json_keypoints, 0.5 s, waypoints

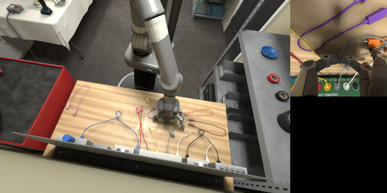R 472 281 870, 36 14 -92, -22 97 6, 0, tips 0 -10 157, 30 99 174, 0 6 159, -30 94 177. Base. Camera 759 216 1666, -45 -11 -89, -30 95 3
{"arm": {"points": [429.4, 263.8, 980.6, 474.6, 271.3, 869.2, 470.2, 290.7, 870.5], "thumb": [0.0, -9.6, 156.9], "index": [30.3, 99.0, 174.1], "middle": [0.0, 6.2, 158.8], "ring": [-30.3, 94.4, 176.6]}, "base": [0.0, 0.0, 0.000]}

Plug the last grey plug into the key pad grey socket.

{"arm": {"points": [424.8, 264.0, 971.7, 469.9, 269.7, 860.2, 465.4, 289.1, 861.2], "thumb": [0.0, 10.8, 142.2], "index": [30.3, 94.2, 176.4], "middle": [0.0, -25.6, 132.9], "ring": [-30.3, 94.9, 176.2]}, "base": [0.1, 0.0, 0.000]}
